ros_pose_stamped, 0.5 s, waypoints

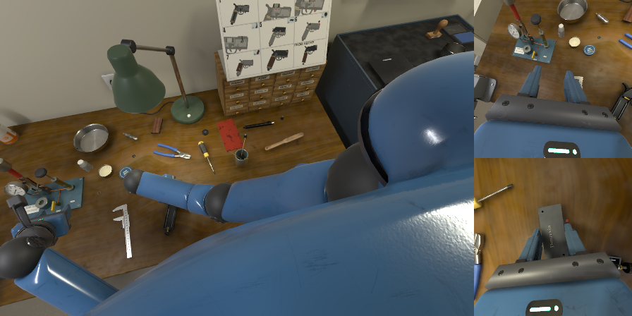R 420 18 34, -16 -49 -86, -95 31 0, 46. L 460 350 251, 69 12 -72, -13 -95 -28, 47. Base. Head -29 63. Camera 86 -30 872, 40 -22 -89, -48 -88 0
right_pose: {position: {x: 0.4200, y: 0.0178, z: 0.0340}, orientation: {x: 0.566, y: -0.780, z: 0.158, w: 0.218}}
right_gripper: {position: 0.0455}
left_pose: {position: {x: 0.4600, y: 0.3502, z: 0.2507}, orientation: {x: -0.920, y: 0.111, z: -0.360, w: 0.107}}
left_gripper: {position: 0.0466}
base: {forward: 0.0000, left: 0.0000, turn_left: 0.000}
head: {pan: -0.505, tilt: 1.098}

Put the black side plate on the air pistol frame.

right_pose: {position: {x: 0.4198, y: 0.0175, z: 0.0266}, orientation: {x: 0.566, y: -0.779, z: 0.157, w: 0.217}}
right_gripper: {position: 0.0357}
left_pose: {position: {x: 0.4598, y: 0.3500, z: 0.2508}, orientation: {x: -0.920, y: 0.111, z: -0.360, w: 0.107}}
base: {forward: 0.0000, left: -0.0001, turn_left: 0.000}
head: {pan: -0.504, tilt: 1.098}
